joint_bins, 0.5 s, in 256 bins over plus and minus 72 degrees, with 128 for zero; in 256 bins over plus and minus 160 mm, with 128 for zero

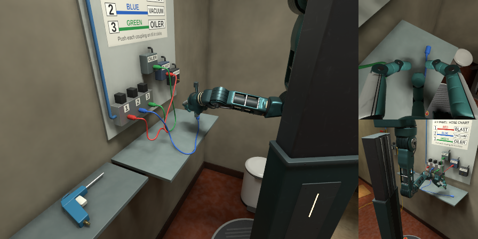R joints -74 -10 110 132 45 13, 324 305 79, 67 5 -74, -32 -88 -35, 32, tips 0 -26 147, 22 13 153, 18 -11 99. Torso joints 820. Base. Camera -584 418 502, 89 -3 -45, -5 -100 -2

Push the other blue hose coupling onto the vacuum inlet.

150 139 115 155 133 103 56 128 128 128 128 128 128 128 128 128 128 128 128 128
